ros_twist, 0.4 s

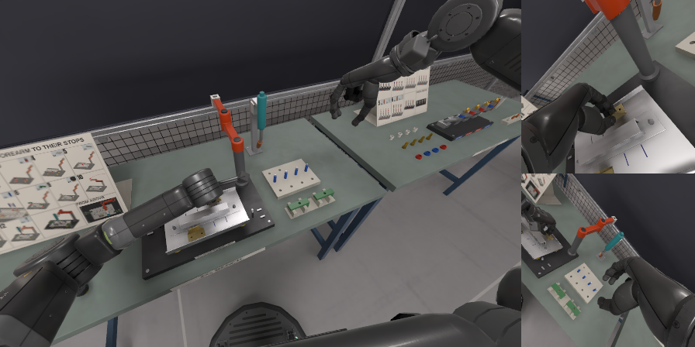R 450 -285 371, 0 1 -100, 82 57 0, 34, tips 15 23 125, 24 71 126, 6 72 126, -10 40 66, -21 39 59. L 466 89 93, 4 4 -100, -97 -24 -5, 0, tips 15 -39 124, 24 -52 125, 7 -52 125, -10 -42 56, -22 -42 51. Base. Head -9 47. Camera 72 -14 615, 67 -10 -73, -15 -99 0

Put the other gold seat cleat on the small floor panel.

right_twist: {linear: {x: 0.000, y: 0.000, z: 0.000}, angular: {x: 0.00, y: 0.00, z: 0.00}}
right_gripper: {position: 0.034}
right_thumb: {thumb_x: 0.000, thumb_y: 0.000, thumb_z: 0.000}
right_index: {index_x: 0.000, index_y: 0.000, index_z: 0.000}
right_middle: {middle_x: 0.000, middle_y: 0.000, middle_z: 0.000}
right_ring: {ring_x: 0.000, ring_y: 0.000, ring_z: 0.000}
right_little: {little_x: 0.000, little_y: 0.000, little_z: 0.000}
left_twist: {linear: {x: -0.001, y: 0.000, z: -0.022}, angular: {x: 0.00, y: 0.00, z: 0.00}}
left_gripper: {position: 0.000}
left_thumb: {thumb_x: 0.000, thumb_y: 0.000, thumb_z: 0.000}
left_index: {index_x: 0.000, index_y: 0.000, index_z: 0.000}
left_middle: {middle_x: 0.000, middle_y: 0.000, middle_z: 0.000}
left_ring: {ring_x: 0.000, ring_y: 0.000, ring_z: 0.000}
left_little: {little_x: 0.000, little_y: 0.000, little_z: 0.000}
cmd_vel: {linear: {x: 0.000, y: 0.000}, angular: {z: 0.000}}
head: {pan: 0.00, tilt: 0.00}
